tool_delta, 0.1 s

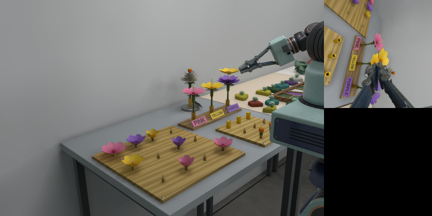R 318 258 1222, -87 45 18, -46 -89 3, 2. Base. Camera 475, -1 32 95, 100 4 0

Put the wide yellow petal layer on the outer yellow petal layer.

R498502504500500500498
